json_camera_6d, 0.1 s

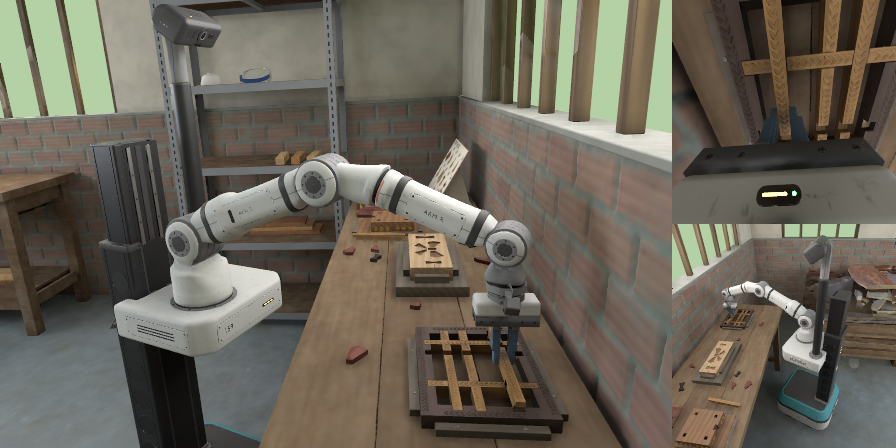R 314 249 926, 5 96 27, -99 2 14, 15. Base. Camera 554, -5 -96 -28
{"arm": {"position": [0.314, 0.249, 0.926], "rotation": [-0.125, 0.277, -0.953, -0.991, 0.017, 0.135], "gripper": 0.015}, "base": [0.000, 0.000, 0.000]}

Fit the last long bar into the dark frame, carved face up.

{"arm": {"position": [0.313, 0.257, 0.929], "rotation": [-0.125, 0.279, -0.952, -0.991, 0.017, 0.135], "gripper": 0.000}, "base": [0.000, 0.000, 0.001]}
